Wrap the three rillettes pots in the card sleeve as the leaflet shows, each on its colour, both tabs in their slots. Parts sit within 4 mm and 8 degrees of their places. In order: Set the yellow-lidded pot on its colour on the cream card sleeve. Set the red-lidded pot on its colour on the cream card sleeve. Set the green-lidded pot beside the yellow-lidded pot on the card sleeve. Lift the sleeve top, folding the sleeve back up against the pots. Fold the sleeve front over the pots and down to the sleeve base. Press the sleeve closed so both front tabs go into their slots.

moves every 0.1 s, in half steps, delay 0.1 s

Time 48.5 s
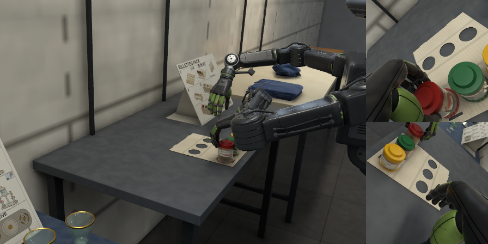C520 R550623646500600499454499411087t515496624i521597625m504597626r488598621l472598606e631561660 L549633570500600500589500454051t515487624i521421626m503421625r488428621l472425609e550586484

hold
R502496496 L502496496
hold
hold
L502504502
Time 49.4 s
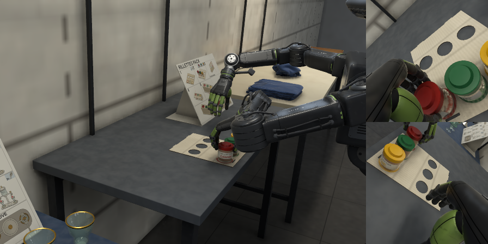C520 R550623646500600500454499411087t515496624i521597625m504597626r488598621l472598606e631561660 L549636571500600499589500454051t515487624i521421626m503421625r488428621l472425609e551587485

L502506498
L500502498
L502500498
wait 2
Ri500501500m500499500
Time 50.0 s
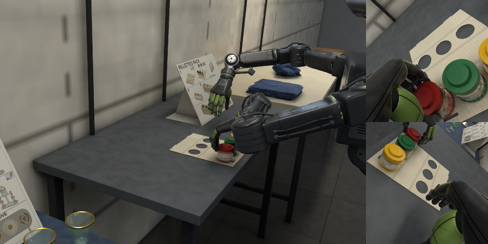C520 R550623646500600500454499411087t515496624i521597625m504597626r488598621l472598606e631561660 L549638572500600500589500454051t515487624i521421626m503421625r488428621l472425609e551588485

Rt500498500i499503500m500486498r500492500l500499501
Rt500496500i496506500m501460482r500466493l502480505
Rt500494500i495506499m501454464r501447470l506451494
Rt500494499i496505499m502466454r502455454l507444467
Rm501486468r502479455l503467453
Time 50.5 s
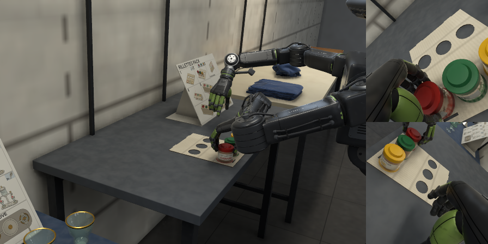C520 R550623645500600500454500411074t515491624i517604625m505558607r488561612l475573610e631561660 L549638572500600500589500454051t515487624i521421626m503421625r488428621l472425609e551588485

Rr500496475l501491465
Rr501500492l500501484
Rr500500498l501500497
Rl501500498
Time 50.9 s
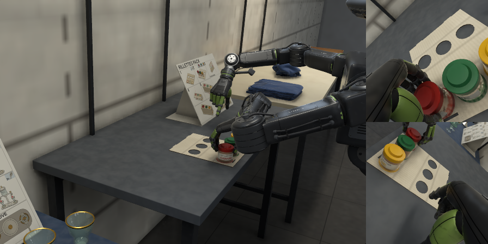C520 R550623645500600500454499411071t515488623i515604624m506544575r490540567l478538563e631561660 L549638572500600500589500454051t515487624i521421626m503421625r488428621l472425609e551588485

R500498496t500502501i499498501r500500499l500501498 Li499505499m501504499
R494498482t500512501i499488501 Lt500496500i500502500m501502500
R486500462i500488501 Lt500501500i500499500m500499500
R474502438t500513501i500488496 L500498498t500503500i500497500m500497500r500497500l500497500
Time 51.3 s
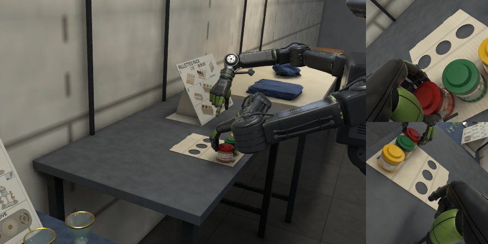C520 R549623643500600499454499411061t515493624i515595626m506544575r490540566l478539560e631561659 L549638572500600500589500454052t515488624i521420625m504421625r488428621l472425609e551588485

R465504420i500489488e462498482 L500496498t500504500i500496500m500496500r500495500l500495500
R463516416t500504497i501488483e458498478 L500484498t500512500i500488500m500487500r500482500l500483499
R469532424t500506493i501490487 L502468496i500489500r500481500l500484499
R478550444t501511485i502490494 L506448496t500507500l501490498e492476502
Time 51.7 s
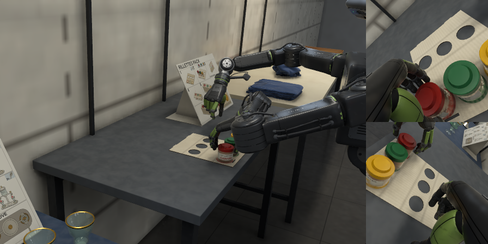C520 R542626628500600500454500411041t515505624i516579611m506544575r490540566l478539560e624561656 L549636572500600500589500454070t515496624i521411626m504411625r488416622l472412609e551588485

R490562468t501510485i501492499 L510430494502500502500l500496498e490464502
R498562488t501510489 L528446486504500506500l500497499e494476500
R502552496t501509495 L550478476504500508500e500498498
R502530498t500503500i500498499 L554500474504500510500e504512498
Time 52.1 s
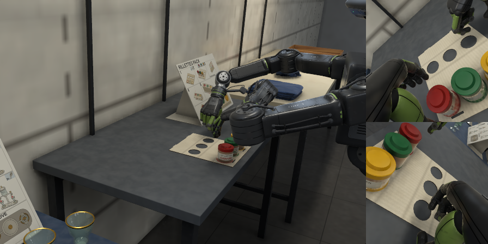C520 R539639622500600499454500411024t516518607i517570608m506544575r490540566l478539560e619567652 L553625570497600502589504454078t515500624i521407625m504407625r488407622l473407608e549582485

Rt500501499i501495498m500500498r500500498l501500499 L542506480504500508500e504514500
Rt500502500i500499500m500500499r500500499l501500500 L526506488502500504500
Rt500503499
Rt500504499i500498500l500500499 L502500496
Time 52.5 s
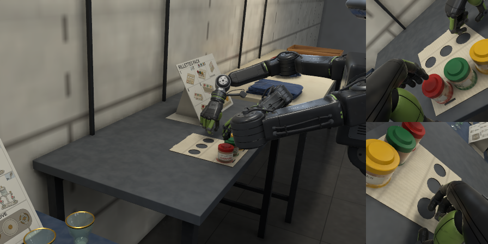C520 R539642621500600499454499411018t517522607i517567607m506544573r490540565l479539559e618570652 L560626566492600504589509454078t515500624i521407625m504407625r488407622l472405607e550585485

Rt500502500i500501500m500500501r500500501l500499500
L502498498
Rl500500501
R500500500 L500502498
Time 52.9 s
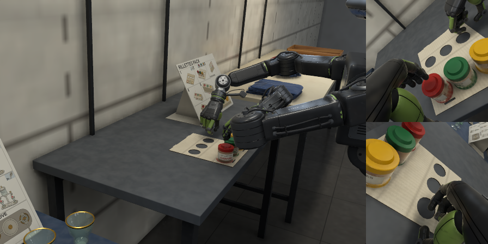C520 R539642622500600499454499411016t517525607i517568608m506544574r490540566l479538560e618569652 L560626566492600504589508454078t515500624i521407625m504407625r488407622l472405607e550585485

R496512504502498500500 L500514498
R494520506 L500522500
R496520504 L500520500500502500500
R500516500 L500516498
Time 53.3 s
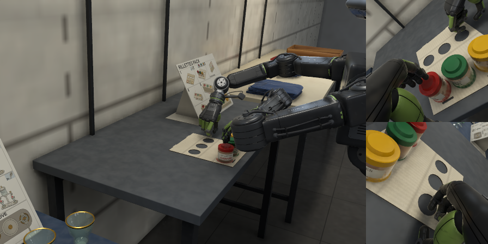C520 R538645623500600500455500411016t517525607i517569608m506544574r490540566l479539560e617571650 L560630567492600503589508454078t515500624i521407625m504407625r488406622l472405607e551586485

R502512498 L500512498
R502510498 L502510498
hold
L502506498
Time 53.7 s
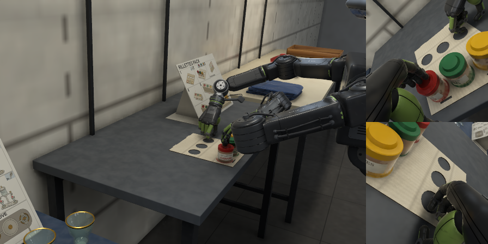C520 R538648623500600500455500411016t517525607i517569608m506544574r490540566l479539560e616574650 L560632567492600504588509454078t515500624i521407625m503407625r488406622l472405607e551588484

Lm501500501
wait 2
R500502498
R500504498
Lm501499501
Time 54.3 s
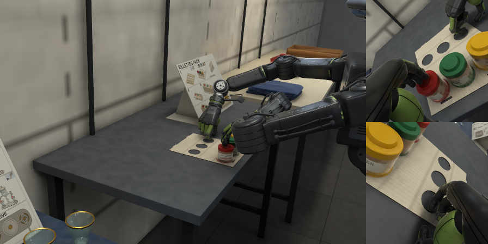C520 R538648623500600500455500411016t517525607i517569608m506544574r490540566l479539560e616574649 L560632567491600504588510454078t515500624i521407625m504407625r488406622l472405607e551588484

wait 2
R502502500t501505500i500496501 Lm500498502
hold
Ri501495501
R502504500i500495500
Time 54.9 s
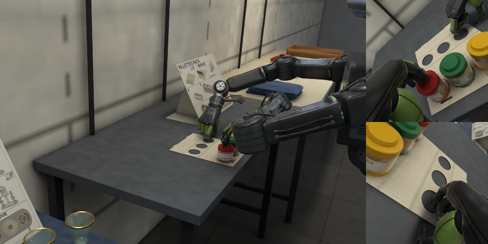C520 R538649623500600500455500411011t517528607i517566608m506544574r490540566l479539560e616574649 L560631567491599504588510454078t515500624i521407625m504407626r488406622l472405607e551588484

Rt500501500i500499500
Rt500502500i500501500
Rt500503499
Rt500503500 Lm501498500
